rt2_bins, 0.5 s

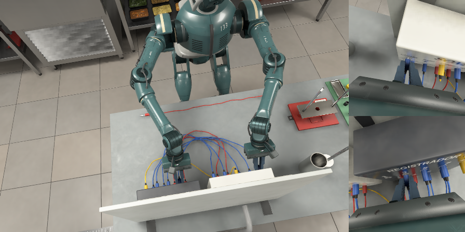R 729 -258 104, 55 -1 -84, 0 -100 1, 13. L 729 80 104, 52 1 -85, 1 -100 -1, 13. Base. Camera 951 -240 1125, -46 1 -89, 15 99 -7

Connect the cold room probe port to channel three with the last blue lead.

0 129 128 128 128 128 128 254 130 128 128 128 128 128 254 129 128 128
